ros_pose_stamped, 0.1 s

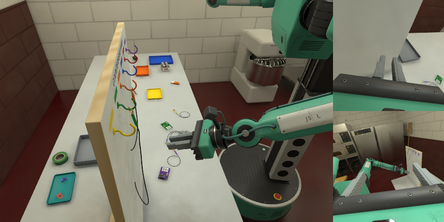R 348 -80 836, -1 100 -7, 100 1 -1, 110. L 551 638 290, 91 -10 -41, -11 -99 0, 16. Base. Camera 499 1070 727, 13 -79 -59, -99 -16 -1
right_pose: {position: {x: 0.3483, y: -0.0801, z: 0.8365}, orientation: {x: -0.517, y: -0.518, z: -0.479, w: 0.485}}
right_gripper: {position: 0.1100}
left_pose: {position: {x: 0.5509, y: 0.6378, z: 0.2904}, orientation: {x: 0.837, y: -0.044, z: 0.544, w: 0.031}}
left_gripper: {position: 0.0164}
base: {forward: 0.0000, left: 0.0000, turn_left: 0.000}

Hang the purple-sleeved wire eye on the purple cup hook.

left_pose: {position: {x: 0.5450, y: 0.6093, z: 0.2543}, orientation: {x: 0.843, y: -0.100, z: 0.525, w: 0.064}}
base: {forward: 0.0000, left: 0.0001, turn_left: 0.000}
